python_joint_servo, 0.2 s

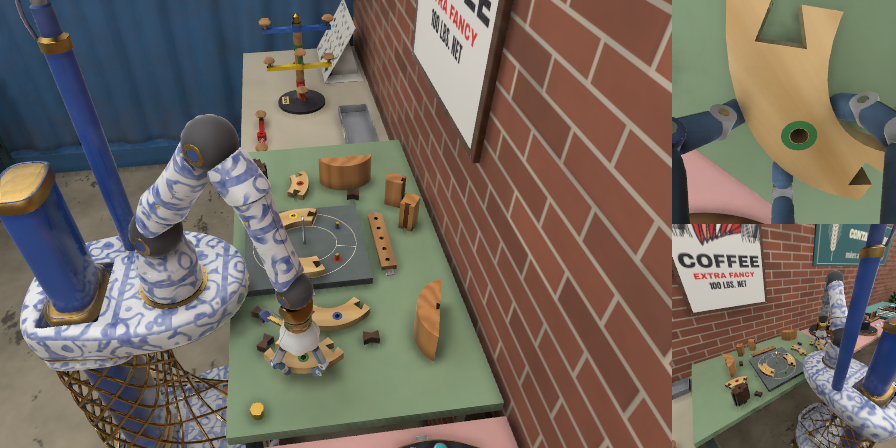R joints 29 30 -5 129 7 21 -63, 349 -196 58, 0 0 -100, 93 37 0, 63, tips 0 -37 146, 39 22 146, -32 17 146. Torso joints 583. Base. Camera 366 -856 1068, 8 74 -67, 99 -12 -2
arm.servo_j([0.515, 0.520, -0.091, 2.255, 0.127, 0.370, -1.095])
arm.gripper.move(0.063)
arm.move_thumb(0.000, -0.037, 0.146)
arm.move_index(0.039, 0.022, 0.146)
arm.move_middle(-0.032, 0.017, 0.146)
torso.move(0.583)
base.move(0.000, 0.000, 0.000)

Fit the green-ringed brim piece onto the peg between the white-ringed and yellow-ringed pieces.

arm.servo_j([0.328, 0.465, -0.142, 2.327, 0.187, 0.356, -0.850])
arm.gripper.move(0.047)
arm.move_thumb(0.000, -0.024, 0.142)
arm.move_index(0.016, 0.007, 0.139)
arm.move_middle(-0.016, 0.014, 0.141)
